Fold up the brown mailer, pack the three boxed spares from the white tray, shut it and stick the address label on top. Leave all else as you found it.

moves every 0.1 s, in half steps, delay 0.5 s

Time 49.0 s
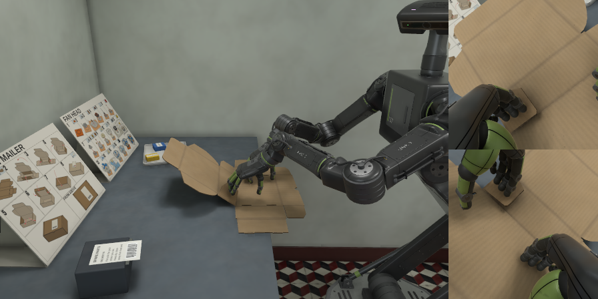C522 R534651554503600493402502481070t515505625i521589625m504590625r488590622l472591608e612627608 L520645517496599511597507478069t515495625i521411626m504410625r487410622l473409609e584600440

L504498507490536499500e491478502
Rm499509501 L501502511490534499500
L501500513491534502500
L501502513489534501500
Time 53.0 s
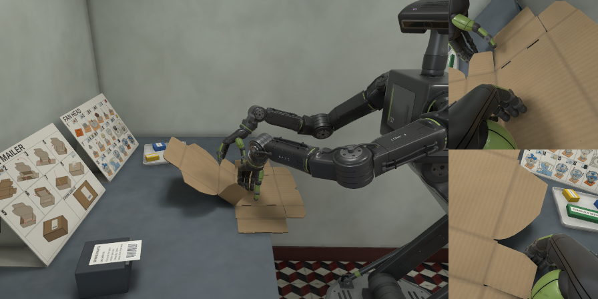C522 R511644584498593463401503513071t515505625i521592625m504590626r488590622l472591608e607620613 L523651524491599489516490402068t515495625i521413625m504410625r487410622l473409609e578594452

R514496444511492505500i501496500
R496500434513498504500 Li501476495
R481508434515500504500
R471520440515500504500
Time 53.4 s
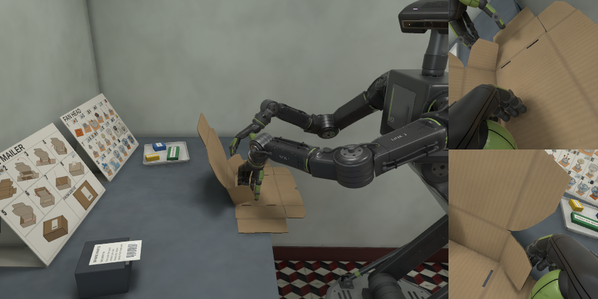C522 R523639581499595470400498498071t515505625i520591626m504590626r488590622l472591608e614622619 L523651524491599489516490402068t515495625i521413626m504410625r487410622l473409609e578594452

R464532450514500502500 Li501476495
R461536462514500502500i500501500
R472524480510500503500
R494508498i500502500
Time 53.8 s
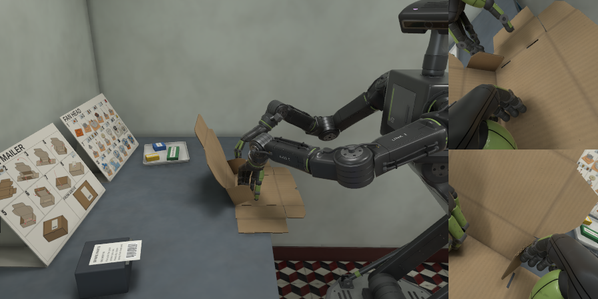C522 R524638567495598480400494495069t515505625i521587626m504590626r488590622l472591608e611623613 L523651524491599489516490402069t515495625i521412625m504410625r487410622l473409609e578594452

R535492514498494506500
R573482527499490512500 Li500477496
R591478530498488514500i500501500
R592480526499488512500 Li500477496
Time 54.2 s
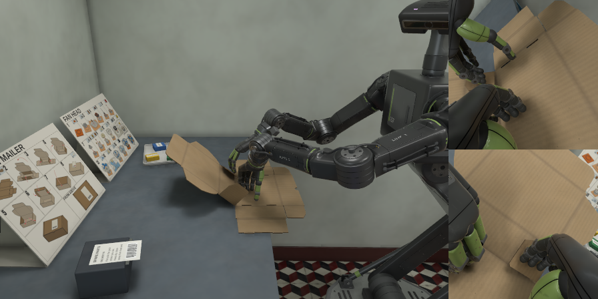C522 R518644558494599490400493495069t515505625i521587626m504590626r488590622l472591608e605623605 L523651523491599489516490402069t515495625i521411625m504410625r487410622l473409609e578594451

R592488514501488511500
R592496499504490509500
R592506484506492508500
R588516477507494510500
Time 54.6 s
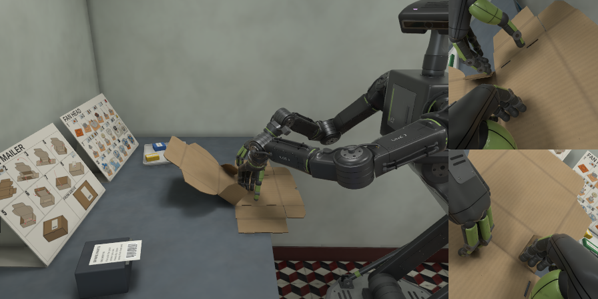C522 R531641562486598489402485489070t515505625i521589626m504590626r488590622l472591608e617627615 L523651524491599489516490402069t515495625i521412625m504410625r487410622l473409609e578594452

R569530482503496518500
R546538490499496527500e593512516
R528540497493498531500e596508513
R516536502491500531500 Li501476495
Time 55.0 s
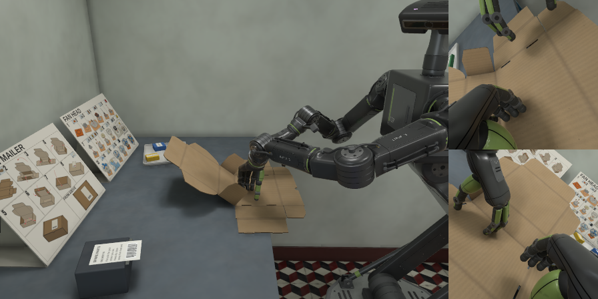C522 R552639562478597491405476481070t515505625i521589626m504590626r488590622l472591608e632630623 L523651524491599489516490402069t515495625i521412625m504410625r487410622l473409609e578594452

R509532505491500531500
R505528505491500533500
R503522505491500533500
R503518503493500531500
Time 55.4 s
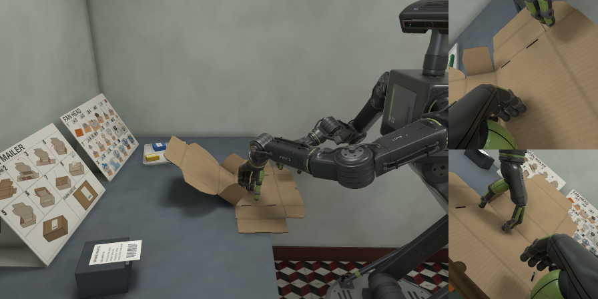C522 R564646559457590490413456479070t515505625i521589626m504589626r488590622l472591608e651633626 L523651524491599489516490402069t515495625i521411625m504410625r487410622l473409609e578594452

R501514502496500520500
hold
Li501476495
hold
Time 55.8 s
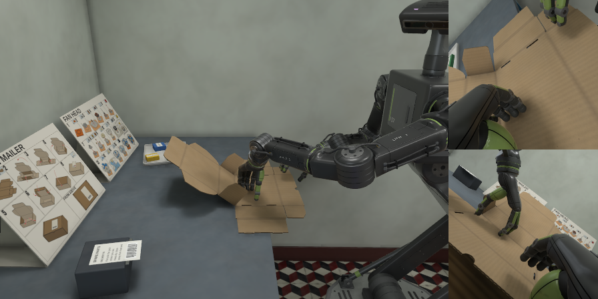C522 R565650560439578485424437482070t515505625i521589626m504589626r488590622l472591608e670636621 L523651523491599489516490402069t515495625i521411625m504410625r487410622l473409609e578594452

hold
hold
R495502505
R492504506
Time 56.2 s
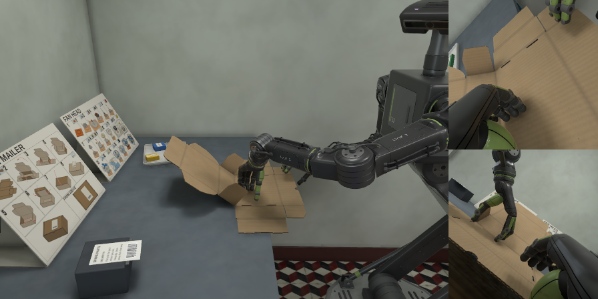C522 R566652559432572484430430483070t515505625i521589626m504589626r488590622l472591608e677638615 L523651523491599489516490402069t515495625i521411625m504410625r487410622l473409609e578594452

R490504506 Li501475495
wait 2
Li501475494
Rm500499500r500499500l500499500
R488504505t500510500i500490500m500490500r500490500l500495501
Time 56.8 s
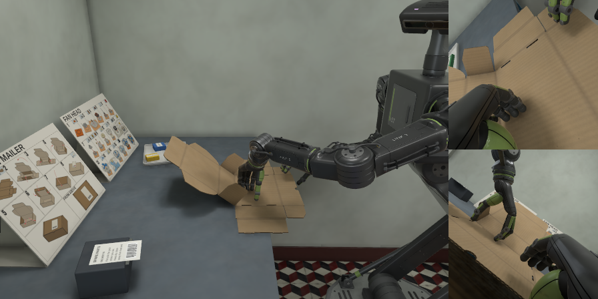C522 R565652560432572484430430483070t515505625i521589626m504589626r488590622l472591608e677638615 L523651523491599489516490402069t515495625i521411625m504410625r487410622l473409609e578594452

R477506506t501509500i500495500m500497499r500494500
R471508506t500503500m500496500r500496500l500494500 Li501476494
R469506506t500502500i500496500m500496500r500496500l500495500
R472486504500498492500t500508499i500494500m500496500
R479458502504496478500t501524496i500487499m500494499r500497500
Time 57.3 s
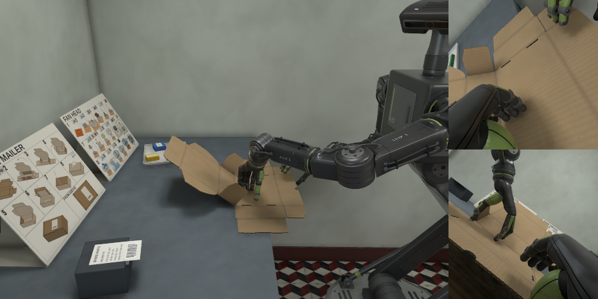C522 R564652560432572484430430483066t515506625i521587626m504587626r488588622l473589609e676638615 L523651523491599489516491402070t515495625i521410626m504410625r487410622l473409609e578594452

R479446500509492469500t500505499i500497499m500498499r500495500l500495500
R473448499510488465500t500497500i500503500m500499500r500500499l500499500 Li502488497
R466454496511486468500t500492501m500501501r500501500l500501500 Li501499500m499497502
R462464495511482468500t499496501 Li501507503
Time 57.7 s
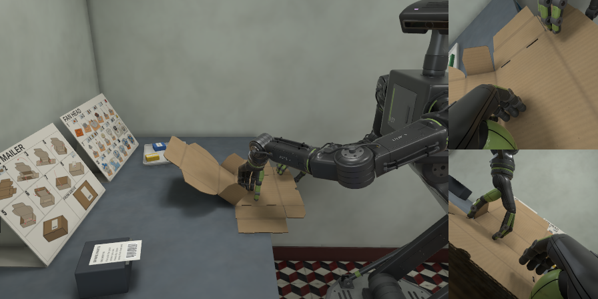C522 R559652561434573484429432483052t515513625i521580626m504581625r488581622l473582609e669638618 L523651523491599489516491402071t515495625i521408625m504410625r487410622l473409609e578594452

R456472494511478470500 Li501511504m499494504
R447476495511476474500t498504500 Li501516505m500493504
R441482496513474477500t497507500 Li502519505m500492504
R435494494512472479500t497508500 Li502522505m500489504
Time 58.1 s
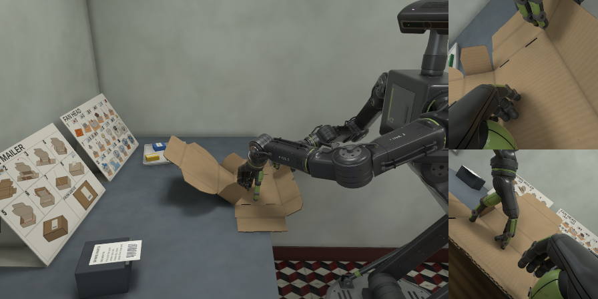C522 R554642560454588485417452473052t516512624i521579625m504579625r488579621l472581609e645628632 L523652525490599489516490402078t515495625i521388620m504415623r487410622l473409609e578595452

R431508493512472480500t496510499 Li502526505m500487504
R433522495512476480500t496511499 Li501529504m500486504
R449522496510484486500t495511499 Li501531503m500484503
R474510497504492495500 Li501532501m500483502
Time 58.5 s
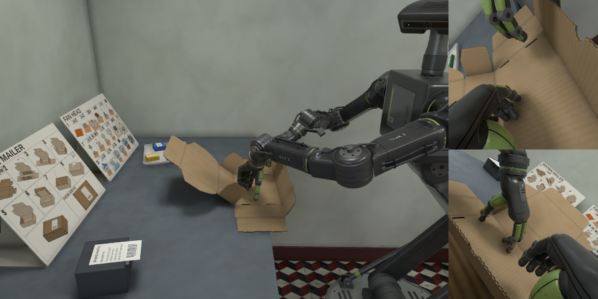C522 R545638559475596488415472455057t517507625i521580625m504579626r488580622l472582609e625617633 L523652526490599489516490402077t515495625i520390621m504417624r487410622l473409609e578595452

Rt495510499 Li501532500m500481501
R494502498 Li500530500m500481501
Rt496509499 Li500525499m500482500
Li500518499
